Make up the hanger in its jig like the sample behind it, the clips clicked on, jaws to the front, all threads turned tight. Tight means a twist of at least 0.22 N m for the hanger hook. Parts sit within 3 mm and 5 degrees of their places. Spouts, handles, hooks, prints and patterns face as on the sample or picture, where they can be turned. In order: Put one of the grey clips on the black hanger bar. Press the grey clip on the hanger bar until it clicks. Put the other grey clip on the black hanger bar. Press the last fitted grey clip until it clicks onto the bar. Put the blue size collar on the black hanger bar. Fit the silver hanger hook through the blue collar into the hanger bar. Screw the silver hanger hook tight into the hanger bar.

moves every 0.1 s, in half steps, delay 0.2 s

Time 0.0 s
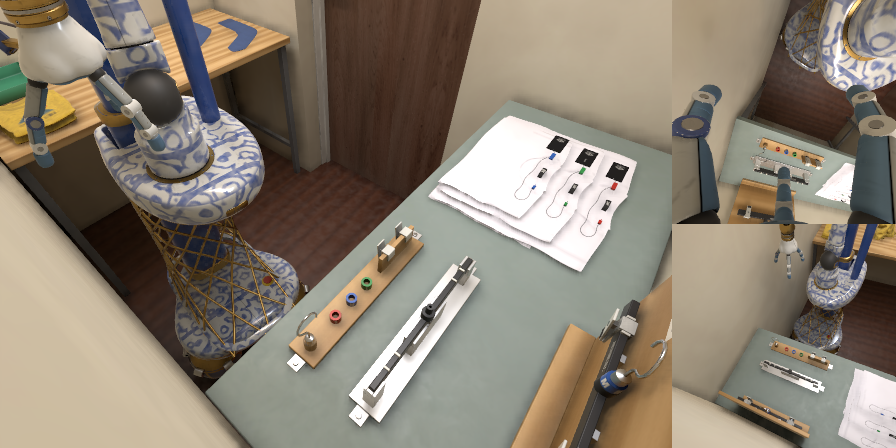C548 R421574356500600500573500568142t500418647i571541647m429541647e397514434

hold
B503500500
B511501500
B522503500
B532504500
B539505500
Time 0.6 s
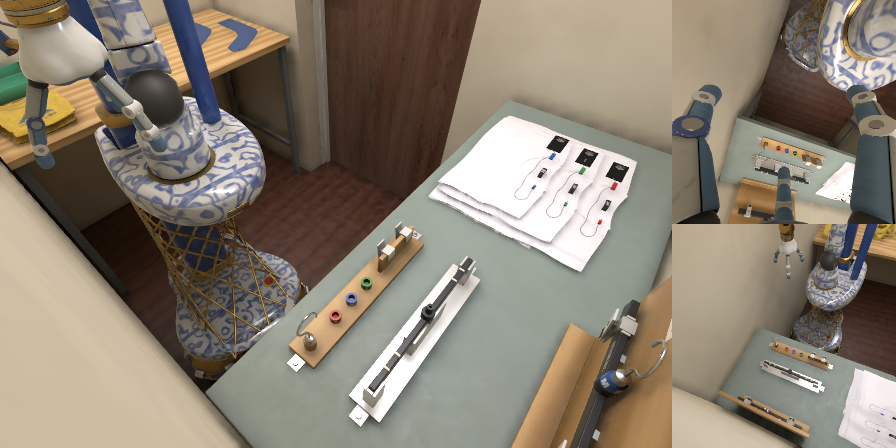C548 R422573354500600500573500568142t500418647i571541647m429541647e398514432

B543505500
B543505500
B540504500
B534504500
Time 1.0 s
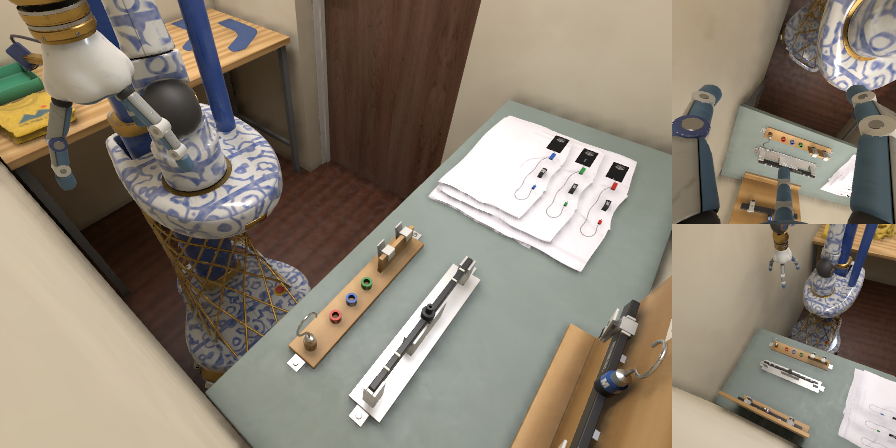C548 R435574343500600500573500568142t500418647i571541647m429541647e410514423

B525503500
B515502500
hold
hold
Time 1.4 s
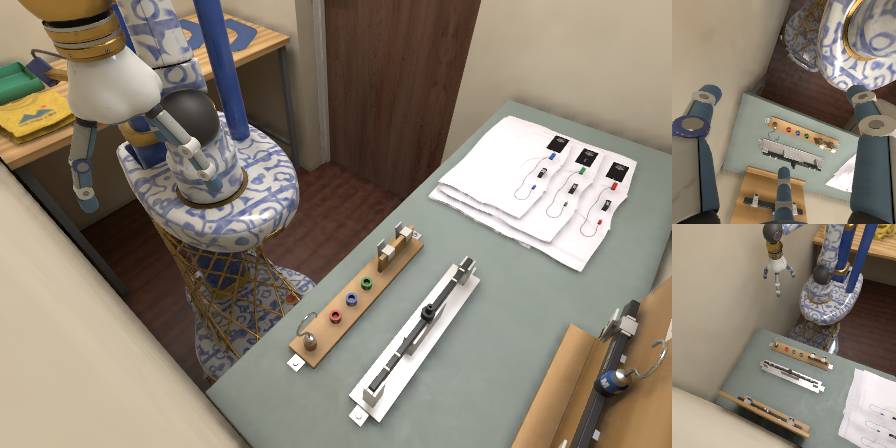C548 R446574334500600500573500568142t500418647i571541647m429541647e421514413

hold
hold
hold
hold
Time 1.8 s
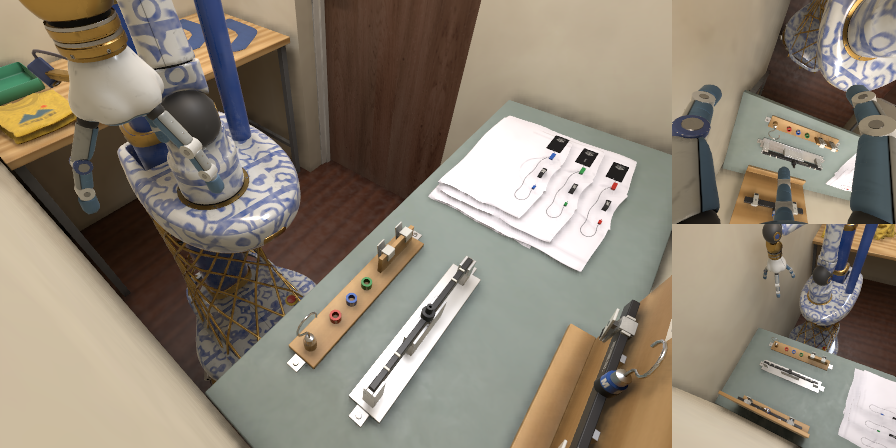C548 R446574334500600500573500568142t500418647i571541647m429541647e422514412

R513506505500504500500t500502500i498499500m502499500
R530516509500508500500t500508500i493496500m507496500
R555528516500510500500t500512500i490494500m510494500
R575538524500510500500t500511500i491495500m509495500
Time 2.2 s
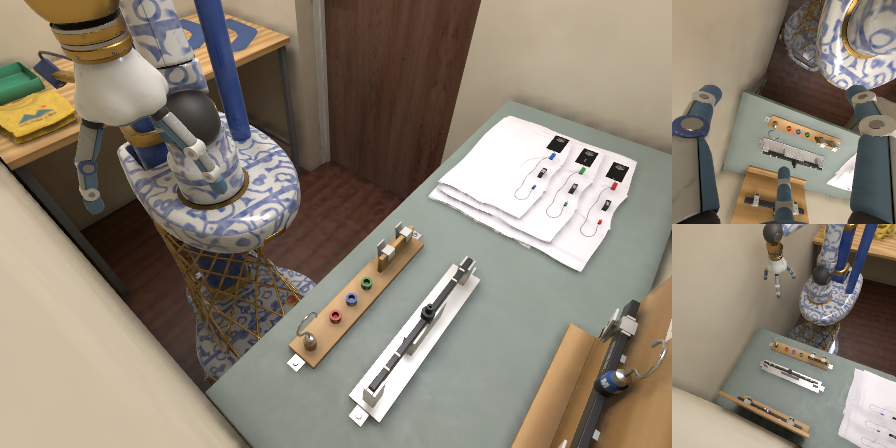C548 R448575335500600500575500567142t500419647i570540647m430540647e422514412

R588546530500510500500t500509500i491495500m509495500
R595550530499510498500t500506500i491495500m509495500
R598550530499510498500t500505500i491495500m509495500
R599550532501510497500t500505500i491495500m509495500
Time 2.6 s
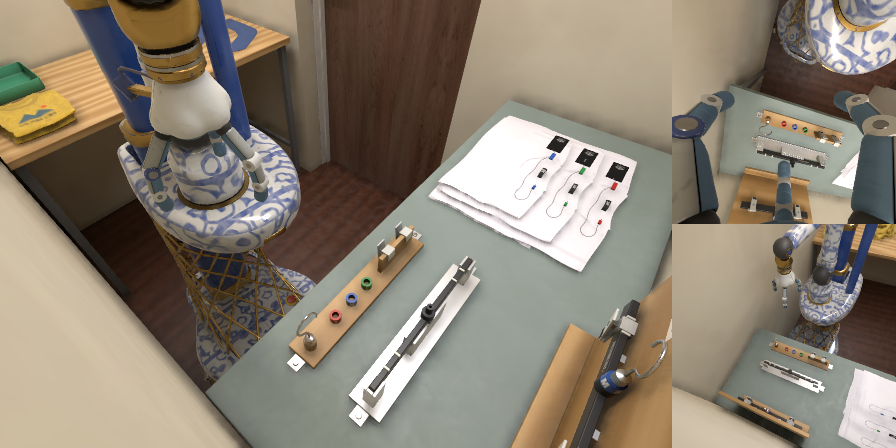C548 R463583340499600500579501561118t500433647i558534647m442534647e423514411

R596550531501510497500t500506500i491495500m509495500
R598550530501510497500t500507500i491494500m509495500
R599550532499510498500t500508500i490494500m510494500
R599550532499510498500t500508500i490494500m510494500
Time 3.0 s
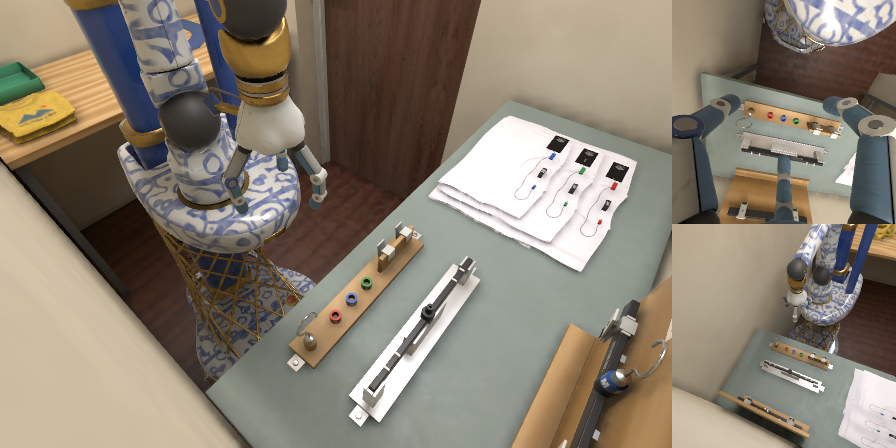C548 R483594347500600500584500555097t500439647i547528647m453527647e428513406

R598552530501510497500t500508500i490494500m510494500
R598552530501510497500t500508500i489494500m510494500
R595554530501510497500t500508500i489494500m511494500
R593556531501510497500t500511500i489494500m511494500
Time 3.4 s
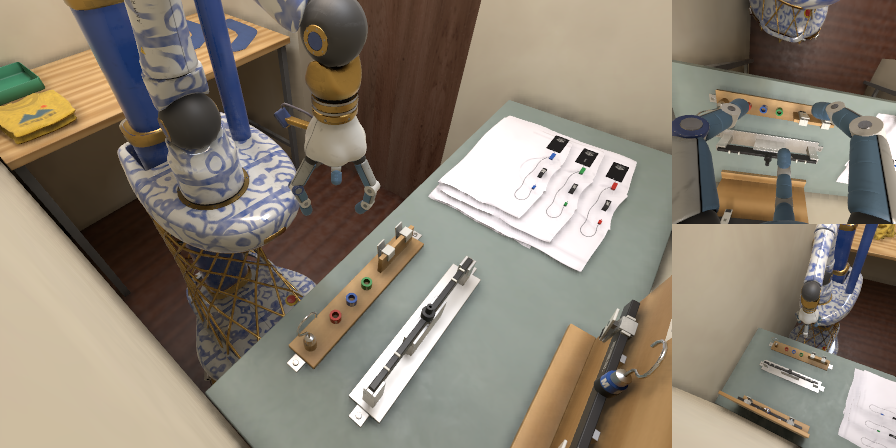C548 R503604354499600500587501549074t500449647i536521647m464521647e437513396

R592560529499510498500t500512500i495497500m505497500
R587558525499510498500t500513499i496498499m504497499
R572552521501510497500t500510499m502499499
R557542517501510497500t500510497i485491494m515491494
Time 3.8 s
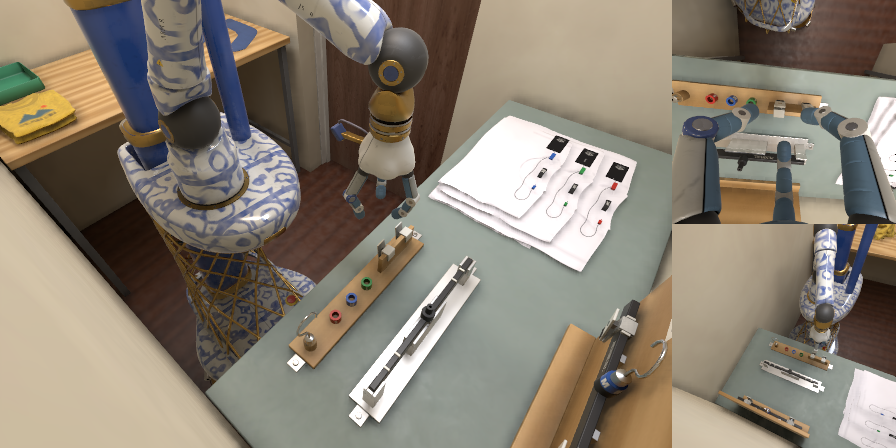C548 R523616361499600500591501542050t500462647i526515647m474515647e451517385

R540530512499510498500t500501500i499499500m501499500
R524520508499510498500t500502500i498499500m502499500
R511510502t500516495i485492493m515492493
R504502499t500500501i504502501m496502501
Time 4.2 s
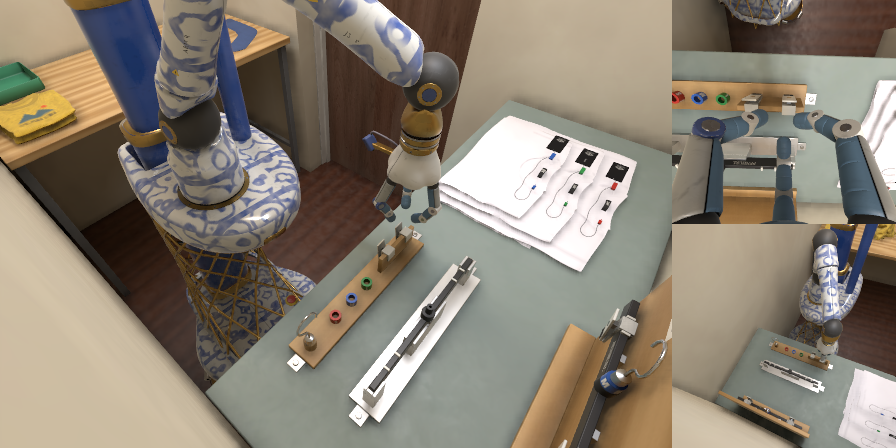C548 R533624364499600500593501536031t500471645i518510644m482510644e463522380

Rt500499501
hold
Rt500497501i507504502m493504502
R498508501t500497501i504503501m496503501
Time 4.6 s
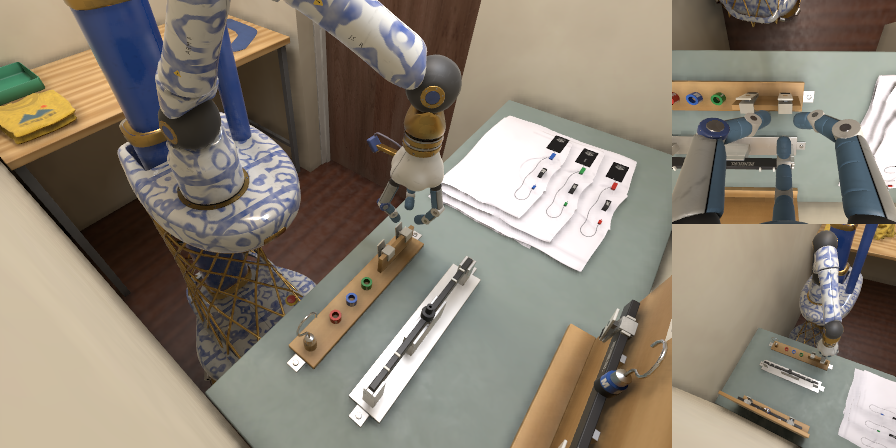C548 R534625365500600500594500534033t500473646i520512645m479512645e464523379

R498516501
R499524503t500498500
R499526503500502500500
R499522503
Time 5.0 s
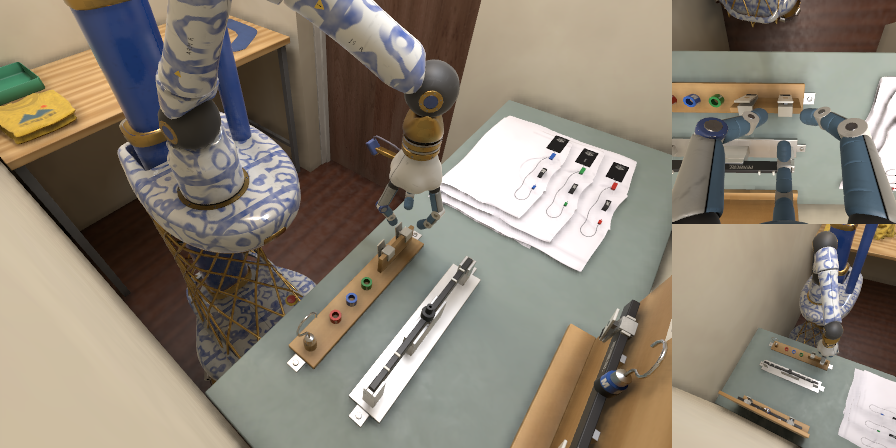C548 R534627365500600500594500534042t500471647i525515647m475515647e465523379

R498516501
hold
hold
hold
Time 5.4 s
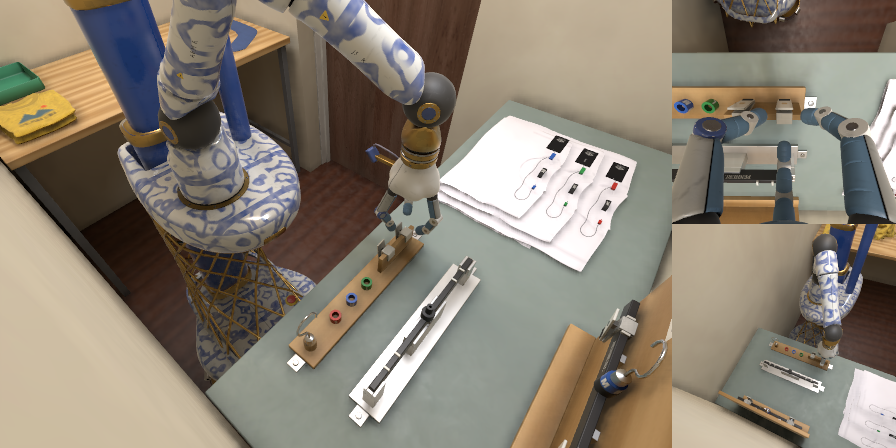C548 R534632365500600500594500533044t500470646i526515647m474515647e467524378

R500516500
R501532502499500498500
R501536502498500497500
R498528501
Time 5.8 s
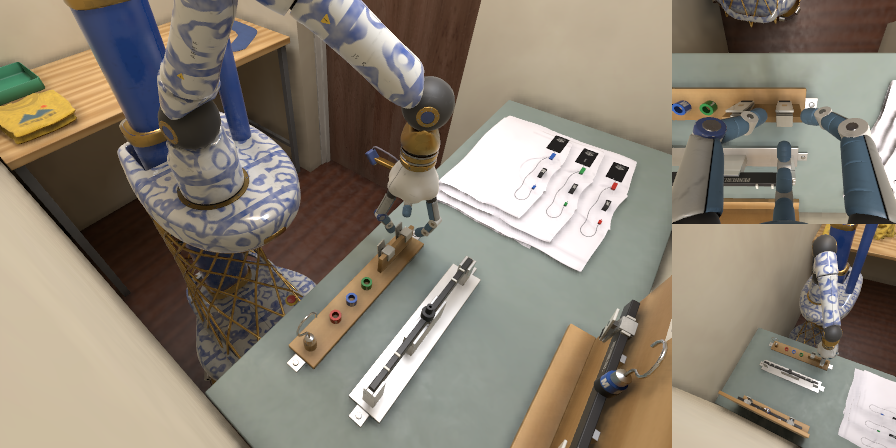C548 R534634366500600500595500533044t500470646i526515647m474515647e467525378

R498516501
hold
hold
hold
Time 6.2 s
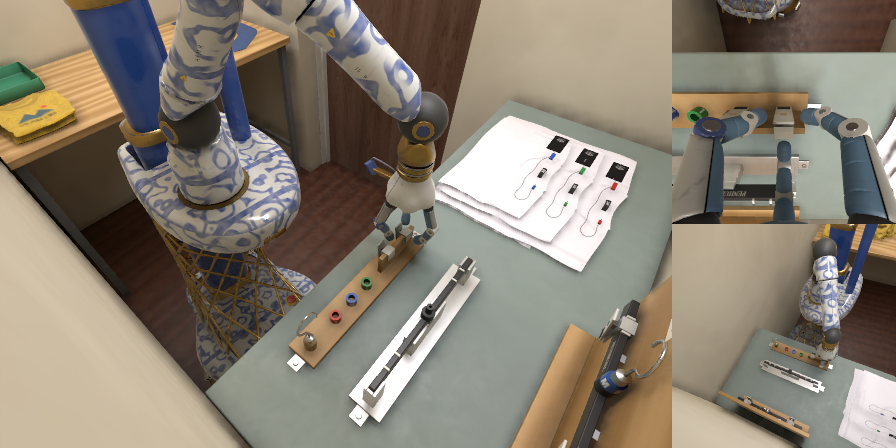C548 R534639366501600499595499533044t500470646i526515647m474515647e470526377

Rt500505500i495497500m505497500
Rt500511500i490494500m510494500
Rt500512500i490494500m511494500
Rt500506500i495497500m505497500
Rt500506498i492495497m508495497
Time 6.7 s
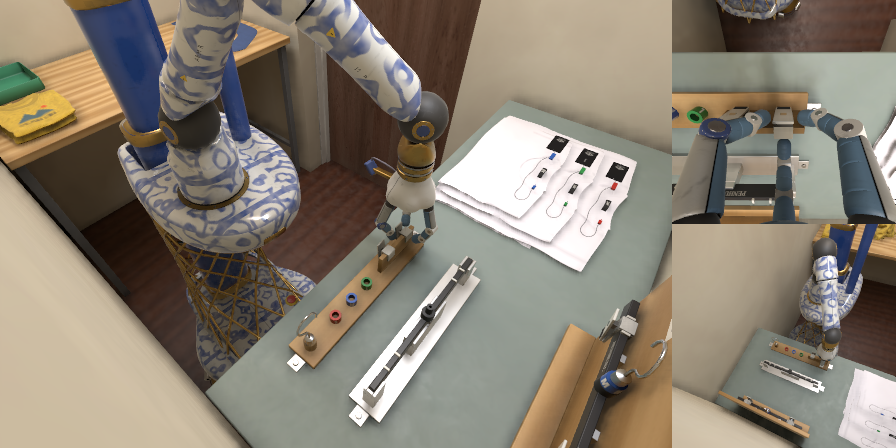C548 R534639366501600499595499533031t500477647i520512647m479512647e470526377

Rt500512494i484490491m515491491
Rt500518490i476486484m523487485
Rt500518491i477486485
R500492500
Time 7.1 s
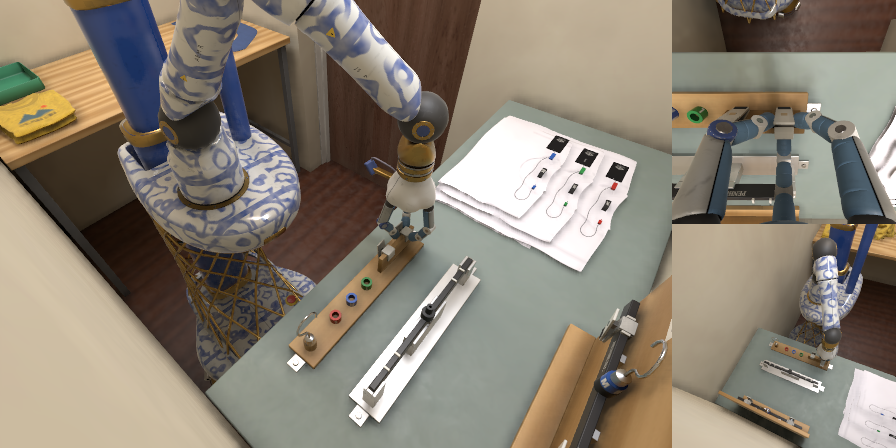C548 R534639366501600499595499533021t500481646i516510646m485509646e470526377

R500482500m520489488
R499462498
R499438498
R509428484
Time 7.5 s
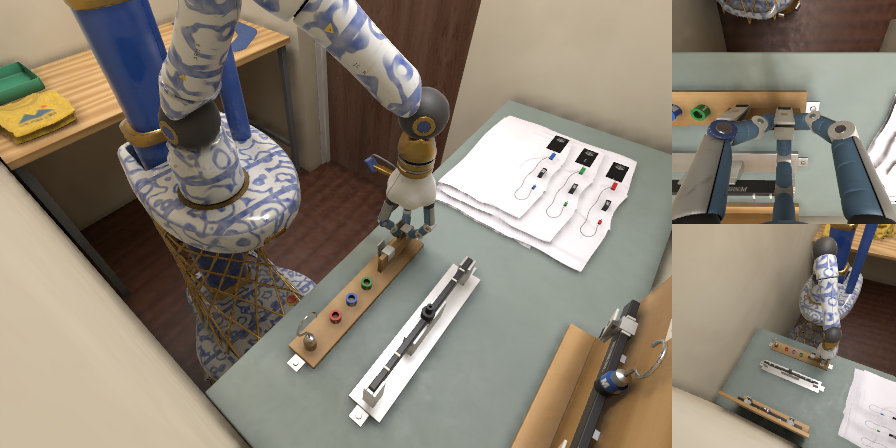C548 R534637366501600499594499533020t500482646i516510646m485508645e469526377

R525438461
R539462440501500502500
R549484423
R553496418
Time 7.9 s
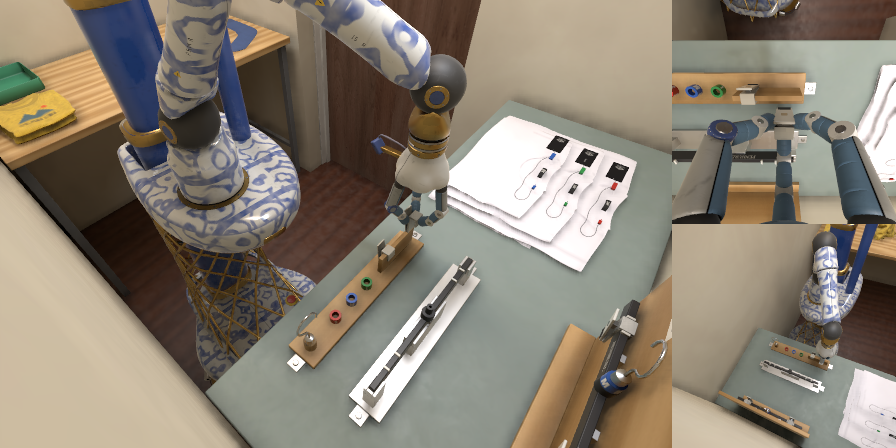C548 R538623361502600499594499533020t500482646i516510646m485508645e465523378

R551502422t500517491i479485486
R543506435500500500500
R533514446
R523518463
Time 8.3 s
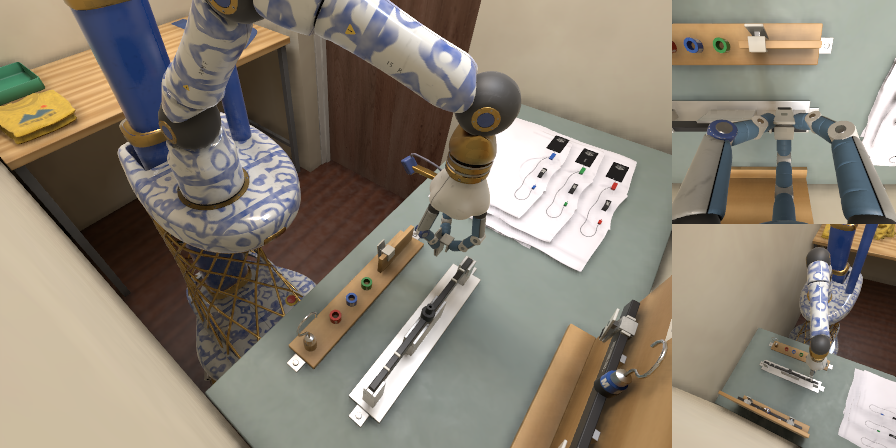C548 R547622346501600500594499533020t500482646i516510646m485509645e474531370

R513518479
R505514494
hold
hold
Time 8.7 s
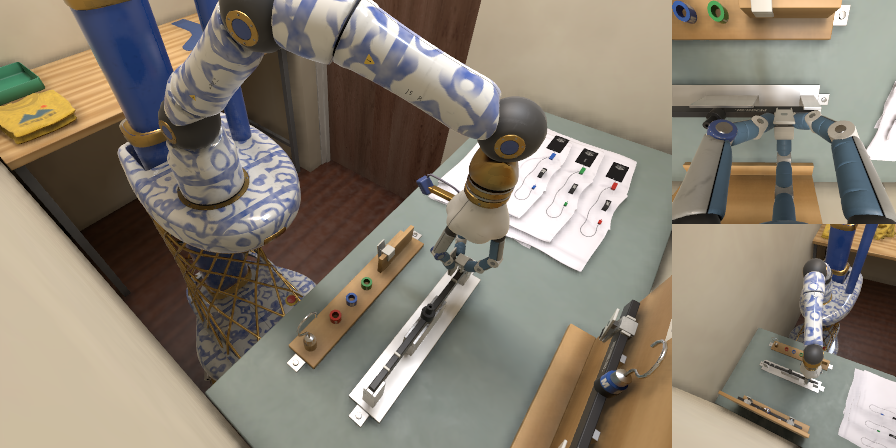C548 R553626338500600500594500533020t500482646i516510646m485508645e479538365

hold
R502510499
R503522498
R502530499
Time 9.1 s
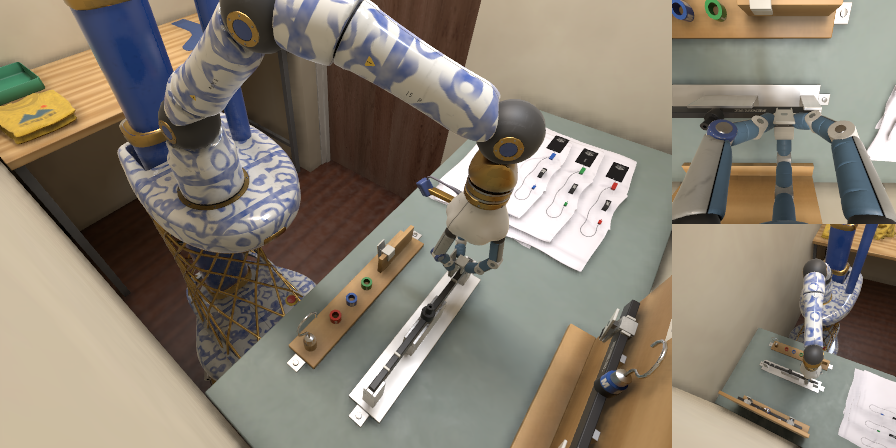C548 R553626338501600500594499533020t500482646i516510646m486508645e479538365

R500528500
R500524500
R500522500
R500518500i479484485m519489489
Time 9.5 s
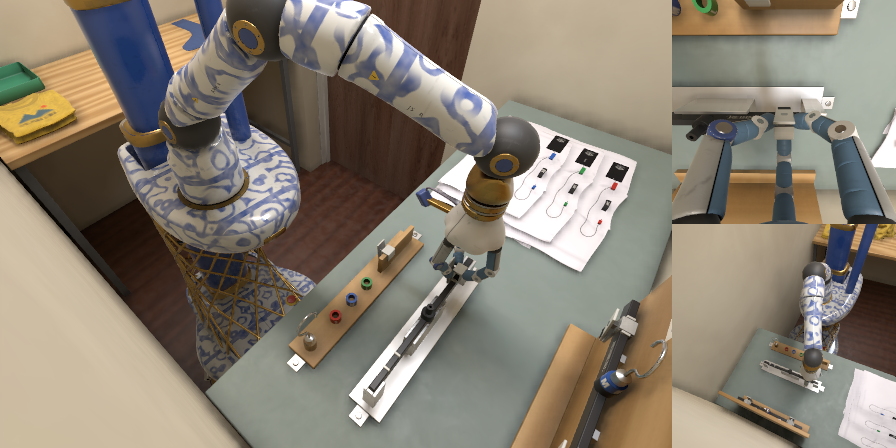C548 R553632338501600500594499533020t500482645i516510646m486508645e481540364

R500512500
R500506500
hold
hold
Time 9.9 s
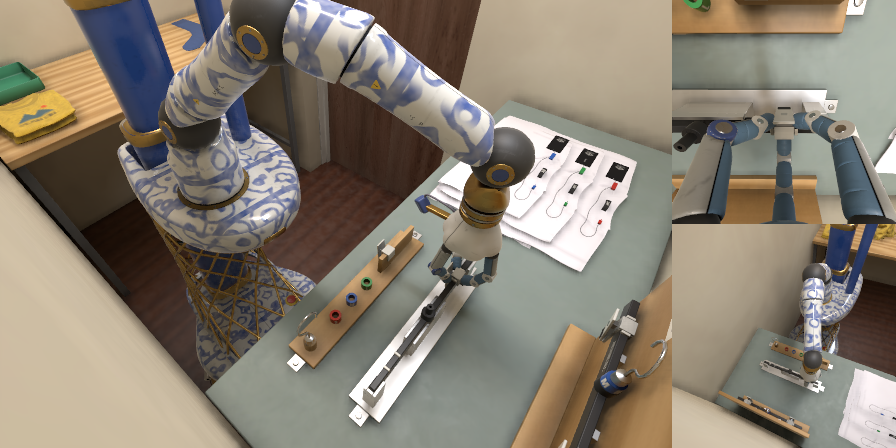C548 R553636338501600500594499533020t500482646i516509646m486508645e482542363

hold
Rt500509496i489492494m510495495
Rt500501500i499500500m501500500
Rt500499500i501500500m499500500
Rt500499500i501501500m499501500
Rt500498499i501500499m498501499
Rt500498500i502501500m498501500
Rt500495500i505502500m494503500
Rt500495500i505503500m495503501
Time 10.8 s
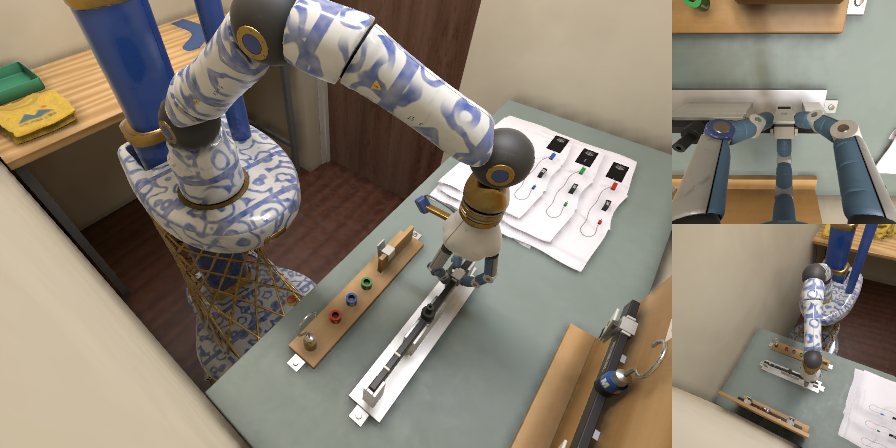C548 R553636338501600500594499533025t500479646i518511646m483510645e482542363

Rt500496500i503502500m495503501
Rt500499501
R500490500t500500501
R500476500
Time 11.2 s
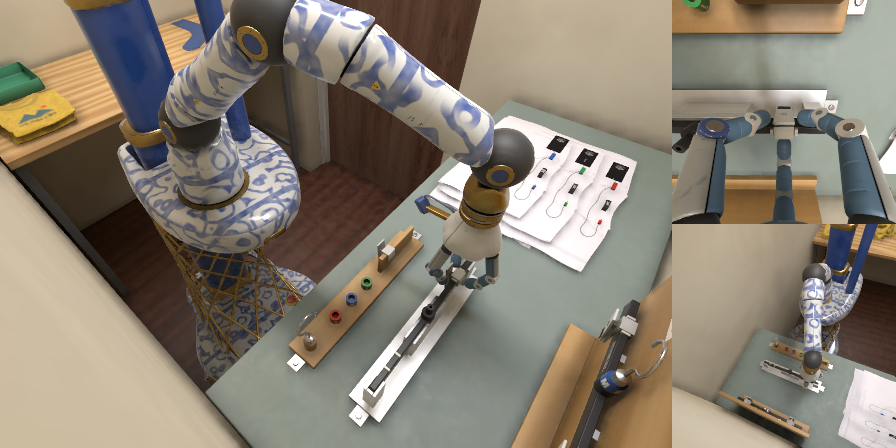C548 R553636338501600500594499533036t500474646i523513646m478513646e482542363

R500466500501500502500
R502468499
R503476498
hold
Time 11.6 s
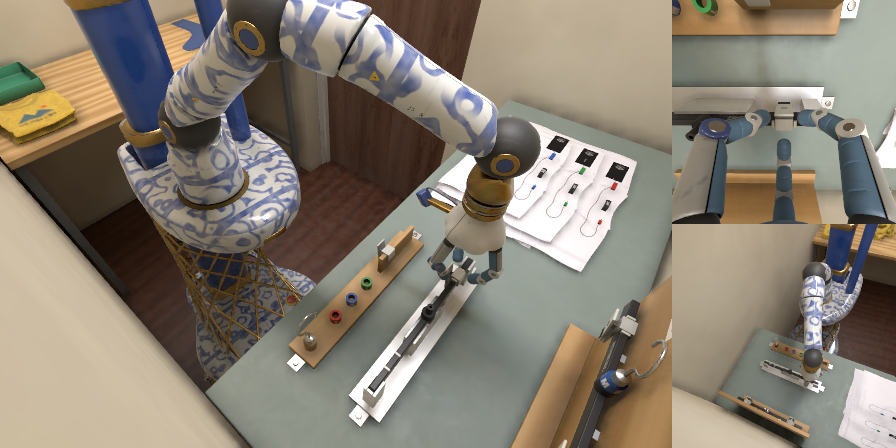C548 R553631338500600500594500533036t500474647i523513646m477513646e481541364

hold
hold
Rt500506500i497498501m504498501
hold
Ri496498500m504497500
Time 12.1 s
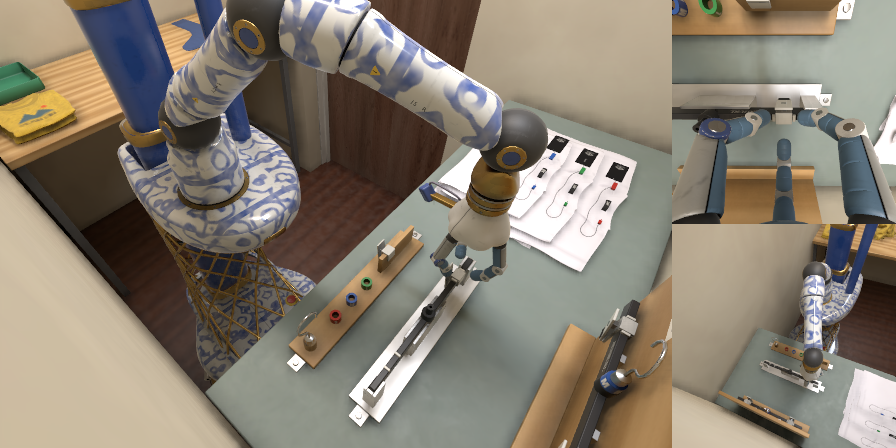C548 R554629337500600500594500533036t500474647i523513646m477513646e481540364

Rt500506500i495497500m505497500
Rt500505500i495497500m506497500
Rt500505500i495497500m505497500
Rt500506500i495497500m506497500
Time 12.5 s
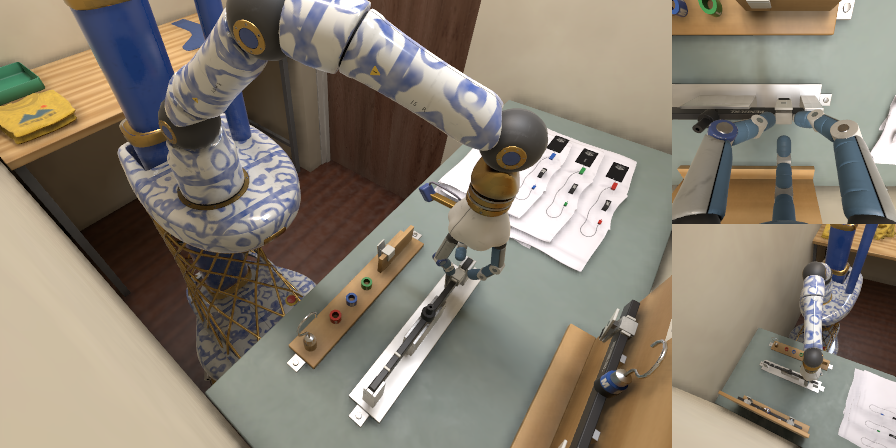C548 R554629337500600500594500533026t500480647i519511647m481511647e481540364

Rt500505500i495497500m506497500
Rt500506500i495497500m505497500
Rt500506499i495497499m506496499
Rt500506499i495497499m506496499
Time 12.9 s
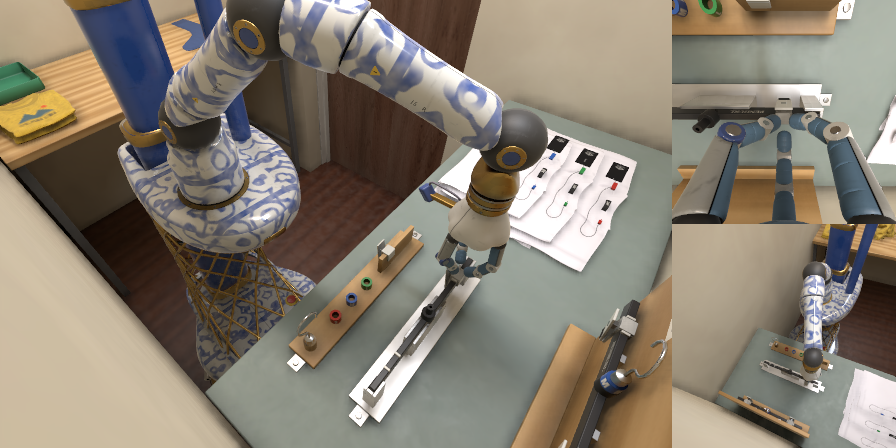C548 R554629337500600500594500533011t500488647i513507647m489507647e481540364

Rt500505500i495497500m505497500
R500504500m504497499
R502514499t500503500i495497500m504498499
R502522499t500504498i495497497m506496497
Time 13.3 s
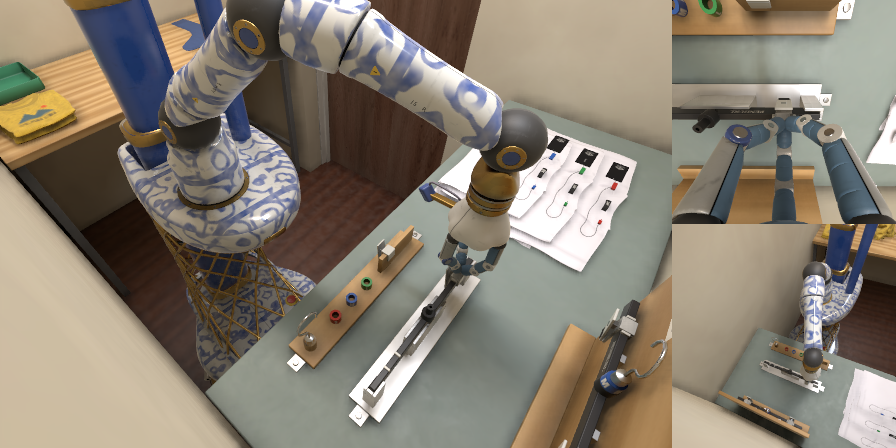C548 R554629337500600500594500533000t500493647i508505647m493504648e481540364

R500522500t500506497i494496496m508495496
R500520500m507495496
R498528501t500520488i477487483m525485482
R498536501t500533475i463479462m538477460
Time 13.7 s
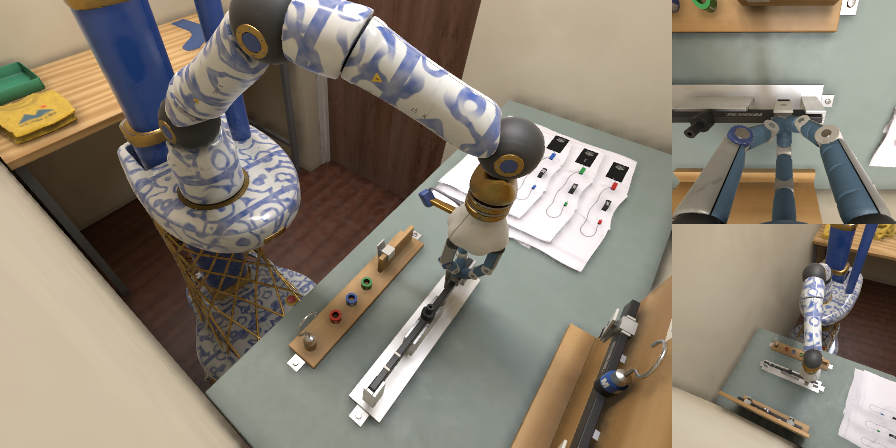C548 R554632337501600500594499533000t500493647i507504647m494504648e482541363

R498542501t500539465i457475446m544474444
R499542503i458475447m543474445
R499542503t500537467i459475449m542474447
R499534503
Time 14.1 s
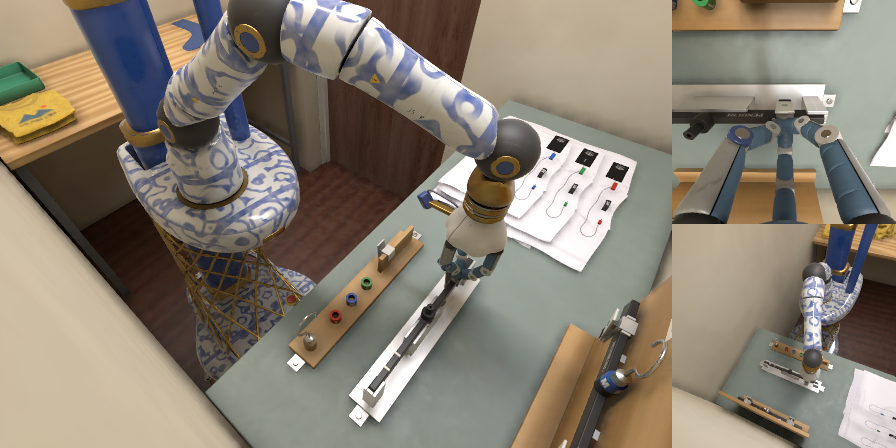C548 R554632337501600499595499533000t500496646i505504646m496504646e482542363

R499518503
R499502503
R499488503
R499480503
hold
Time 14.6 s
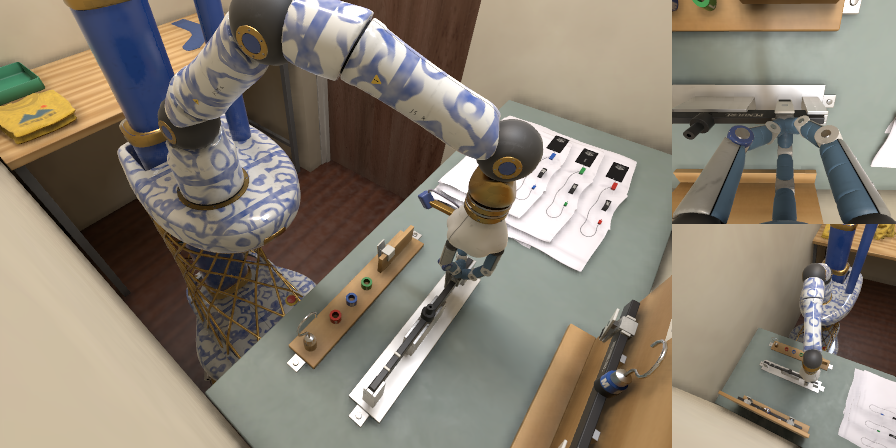C548 R554632337500600500594500533000t500496646i505503646m496504646e482542363

R500494500
hold
hold
R497486502t500532472i462477456m539476454
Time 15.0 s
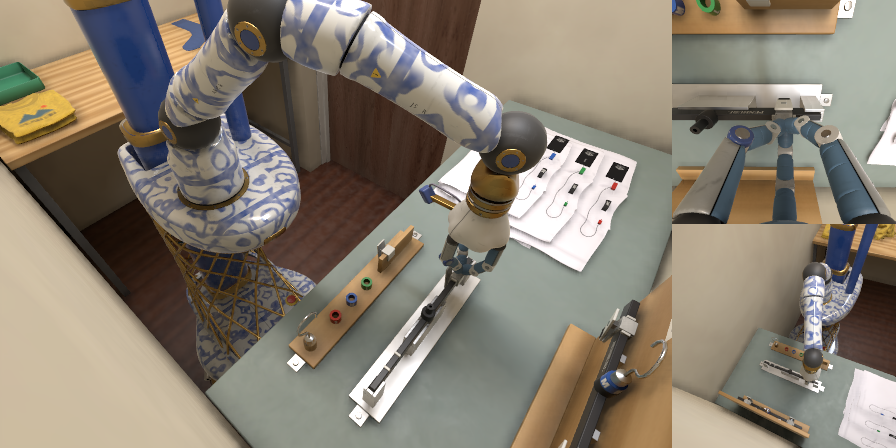C548 R554630337500600500594500533000t500496646i505504646m496504646e481541364

R487476506t500512488i480488481m520487480
R456480525t500485499i508505498m491504498
R428494544t500475501i520512501m479512501
R409500555
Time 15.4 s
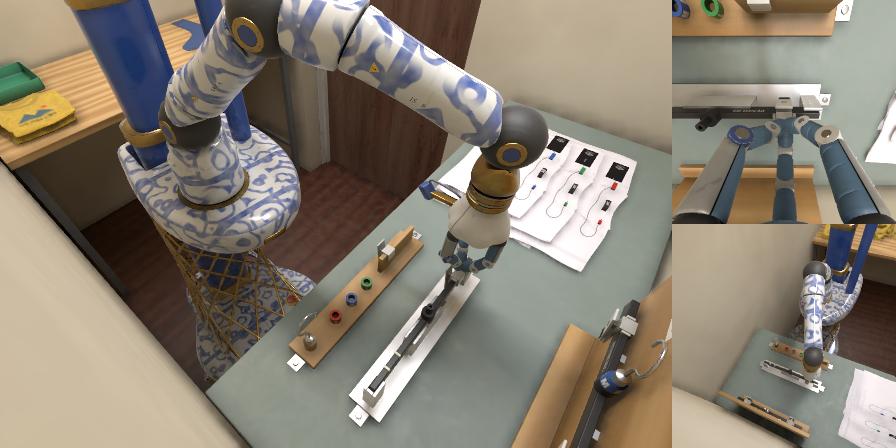C548 R553627338500600500594500533000t500495645i506503646m496504646e480539365

R407502556
R416502550i506504501m493503501
R433502541t500499500
R453500527t500501500
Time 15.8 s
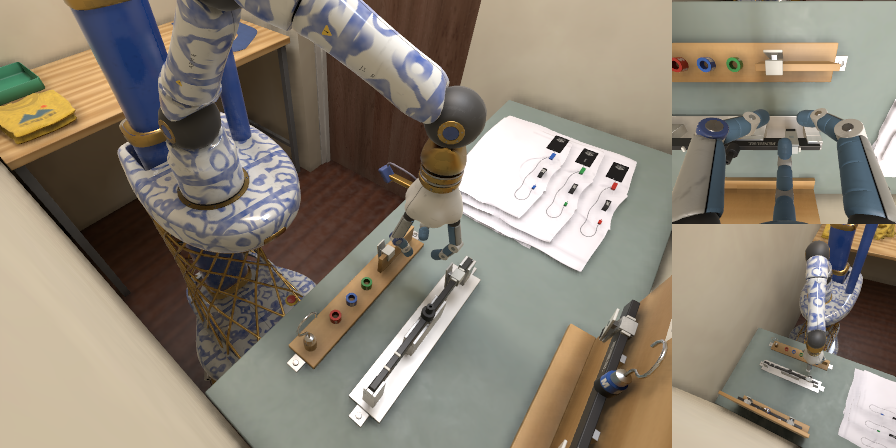C548 R536627348501600500594499533039t500472646i523514646m477514647e467527372

R471500517
R487500509
Rt500501500i500499500m501499500
R500500500
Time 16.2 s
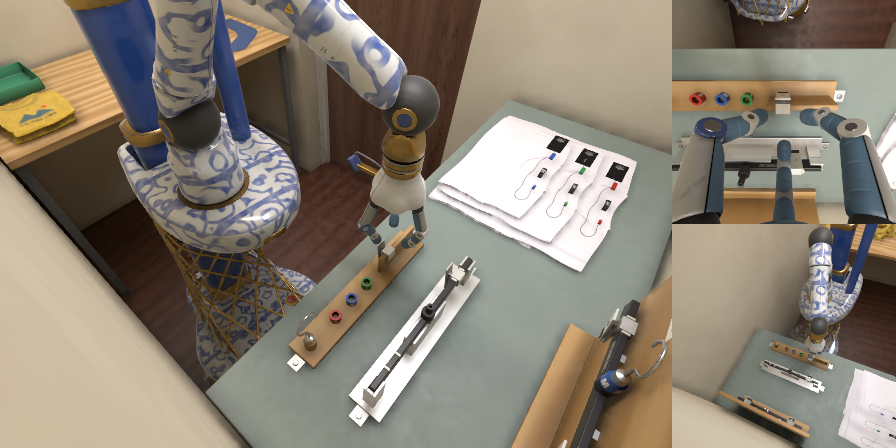C548 R525627354501600500594500533042t500471646i525515647m475515647e459521377

hold
R500502500
R499514498
R499528498499500498500
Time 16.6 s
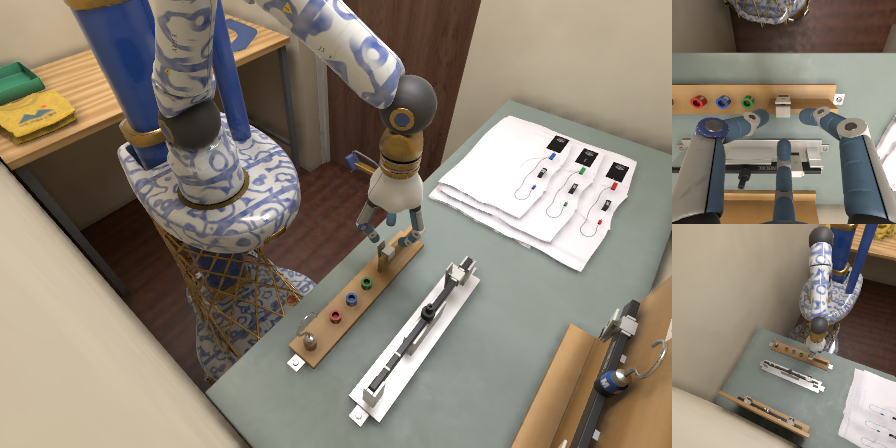C548 R525627354500600500594500533040t500472646i525514647m476514647e459521377

R499542498
R498552501
R498544501497500499500
R498528501
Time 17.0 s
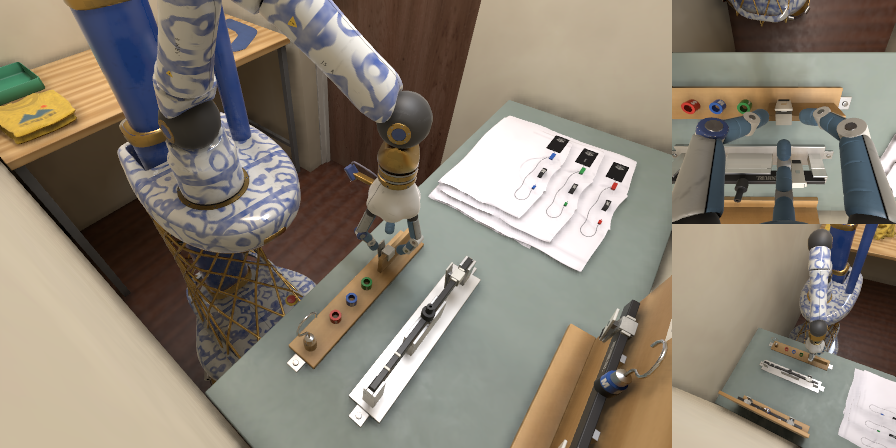C548 R525634354501600500594500533040t500472646i525514647m476514647e461522376

R499512498499500498500
hold
hold
hold
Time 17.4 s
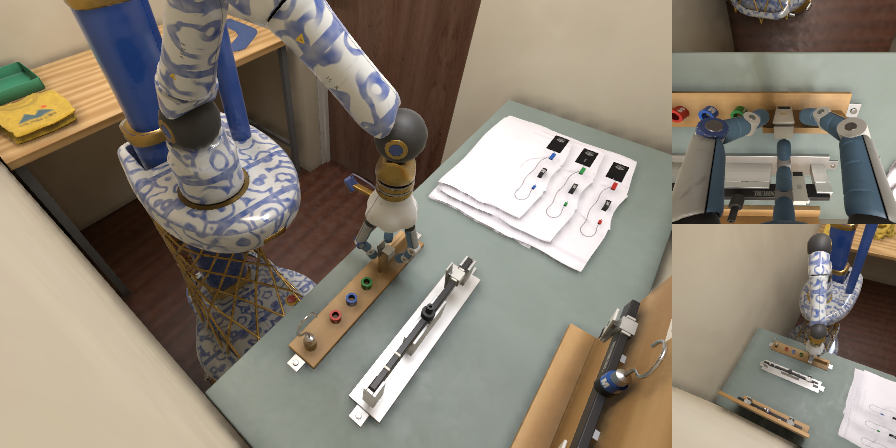C548 R525639354501600499594499533040t500472646i525514647m476514647e464524374

Rt500505500i495497500m506497500
Rt500510500i490495500m510494500
Rt500511500i489494500
Rt500503499i495498498m505497498
Rt500508496i489493494m512493493
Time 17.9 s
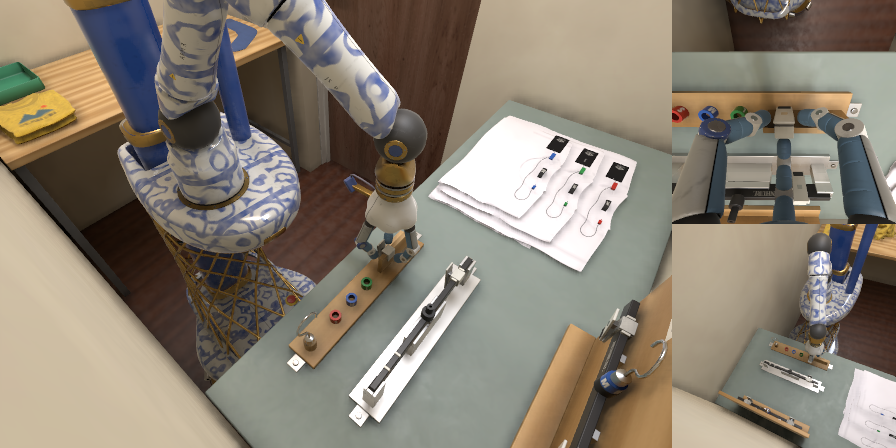C548 R525639354501600499594499533032t500476646i521512647m480512647e464524374

Rt500515492i480488487m520489487
Rt500519491i477486486m523487486
Rm521488487
R500492500i479487487
